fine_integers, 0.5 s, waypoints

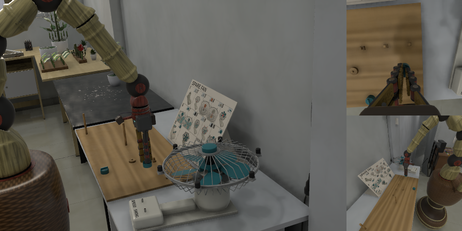R 508 16 832, 1 1 -100, -1 -100 -1, 5. Base. Camera 207 -1337 1476, 28 90 -33, 94 -32 -8
50765,1602,83235,-31364,185,-108,464,0,0,0

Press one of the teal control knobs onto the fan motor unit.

44649,-18133,87229,-31361,1309,-8,0,2,-11,1
